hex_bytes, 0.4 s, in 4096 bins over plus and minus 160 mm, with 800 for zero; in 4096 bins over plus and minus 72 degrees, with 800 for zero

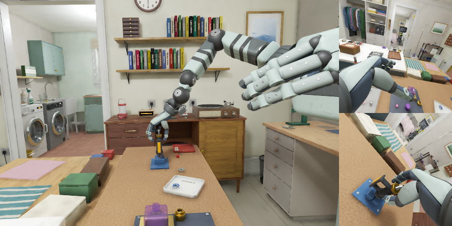R -51 229 835, 0 100 -1, -100 0 -4, 37, tips 13 15 104, 20 64 105, 5 65 105, -8 34 55. L 132 8 256, -42 48 77, 89 4 46, 81, tips 13 10 103, 18 -89 104, 3 -89 105, -11 -90 102. Base. Camera 338, 0 14 99, 100 2 0

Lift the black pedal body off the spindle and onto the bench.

800800800800800800AFC7FF8558008027A680880079E801800800800800800800800800800000800800800800800800800800800800800800800800800
